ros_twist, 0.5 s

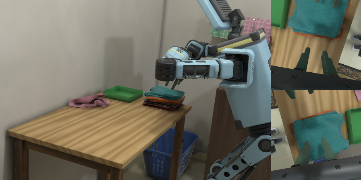R 412 -28 968, 34 23 -91, 94 -1 34, 29. L 408 96 967, 34 -22 -91, -94 -1 -35, 30. Base. Camera -182 2020 1461, 37 -89 -26, -91 -40 8

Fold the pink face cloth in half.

right_twist: {linear: {x: 0.000, y: 0.000, z: 0.000}, angular: {x: 0.00, y: 0.00, z: 0.00}}
right_gripper: {position: 0.029}
left_twist: {linear: {x: 0.000, y: 0.000, z: 0.000}, angular: {x: 0.00, y: 0.00, z: 0.00}}
left_gripper: {position: 0.030}
cmd_vel: {linear: {x: 0.113, y: 0.155}, angular: {z: 0.000}}
